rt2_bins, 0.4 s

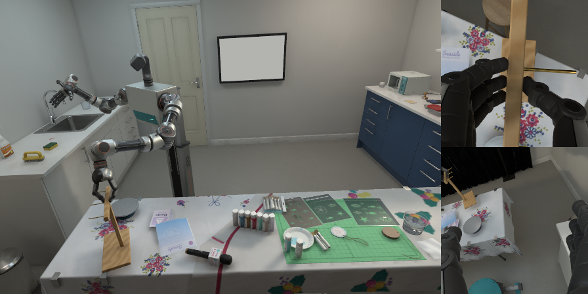R 454 -490 614, 68 59 -44, 55 -80 -21, 126, tips 0 -75 145, 23 74 147, 0 74 147, -23 74 147. L 729 489 356, 24 37 -90, 85 -53 0, 12, tips 0 15 144, 23 -15 146, 0 -15 146, -23 -15 146. Base. Camera 1142 1556 1081, -68 -59 -44, -63 77 -5

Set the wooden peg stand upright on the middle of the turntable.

0 128 128 128 128 128 128 0 128 128 128 128 128 128 128 128 128 128 128 128 126 124 151 128 129 142 255 128 128 128 128 128 128 128 128 128 128 128 128 128 128 128
